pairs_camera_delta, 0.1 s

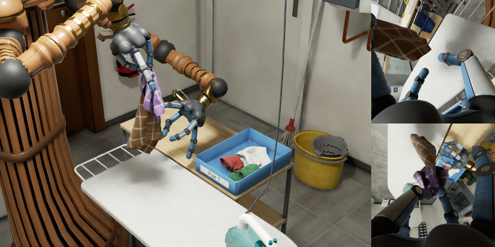R -144 -176 1753, 31 76 58, 89 -44 9, 0, tips 0 6 171, 115 0 177, 11 16 183, -116 0 177. L -64 47 2024, -69 68 -25, -55 -26 80, 39, tips 0 30 179, 139 0 161, 0 -29 178, -140 0 160. Base. Camera 2124, -2 -86 -52

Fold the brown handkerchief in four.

R: position x=+0 y=+0 z=+0 thumb thumb_x=+0 thumb_y=+10 thumb_z=-8 index index_x=+0 index_y=+0 index_z=+0 middle middle_x=-11 middle_y=-46 middle_z=-34 ring ring_x=+0 ring_y=+0 ring_z=+1 | L: position x=-9 y=+14 z=-12 rotation rx=-4.2 ry=+7.3 rz=+2.2 grip=+1 thumb thumb_x=+0 thumb_y=+0 thumb_z=+0 index index_x=+1 index_y=+0 index_z=-1 middle middle_x=+0 middle_y=+0 middle_z=+0 ring ring_x=-1 ring_y=-1 ring_z=-1 | base forward=+0 left=+0 turn_left=+0.0
